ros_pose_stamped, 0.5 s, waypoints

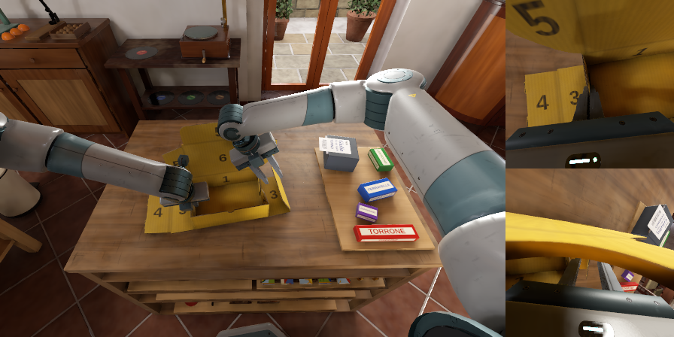R 585 -145 108, 2 -44 -90, 4 -90 44, 40. L 581 123 19, 39 1 -92, 3 -100 0, 2. Base. Head -9 49. Camera 131 -11 685, 65 -10 -75, -15 -99 0
right_pose: {position: {x: 0.5850, y: -0.1450, z: 0.1083}, orientation: {x: 0.974, y: 0.019, z: 0.005, w: 0.226}}
right_gripper: {position: 0.0400}
left_pose: {position: {x: 0.5807, y: 0.1230, z: 0.0186}, orientation: {x: -0.980, y: -0.016, z: -0.197, w: 0.003}}
left_gripper: {position: 0.0024}
base: {forward: 0.0000, left: 0.0000, turn_left: 0.000}
head: {pan: -0.150, tilt: 0.851}

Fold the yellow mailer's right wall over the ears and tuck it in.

right_pose: {position: {x: 0.5864, y: -0.1723, z: 0.0497}, orientation: {x: 0.971, y: 0.018, z: 0.007, w: 0.237}}
left_pose: {position: {x: 0.5796, y: 0.1258, z: 0.0064}, orientation: {x: -0.981, y: -0.015, z: -0.192, w: 0.006}}
left_gripper: {position: 0.0002}
base: {forward: -0.0005, left: 0.0007, turn_left: 0.000}
head: {pan: -0.152, tilt: 0.850}
